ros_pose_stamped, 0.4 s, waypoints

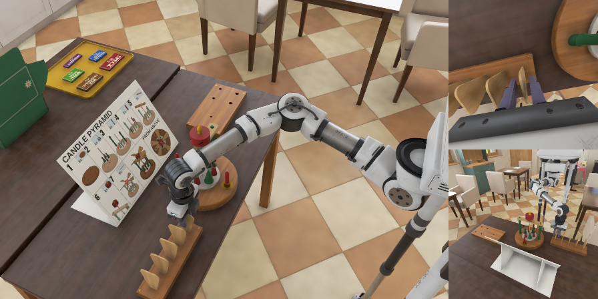R 803 207 93, 0 -1 -100, 1 -100 1, 25. Base. Camera 418 778 1146, 28 -62 -73, -91 -41 0
pose: {position: {x: 0.8034, y: 0.2068, z: 0.0932}, orientation: {x: 1.000, y: 0.004, z: -0.002, w: 0.004}}
gripper: {position: 0.0253}
base: {forward: 0.0000, left: 0.0000, turn_left: 0.000}

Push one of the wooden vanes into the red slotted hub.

pose: {position: {x: 0.8033, y: 0.2068, z: 0.0842}, orientation: {x: 1.000, y: 0.004, z: -0.001, w: 0.004}}
base: {forward: 0.0001, left: -0.0001, turn_left: 0.000}
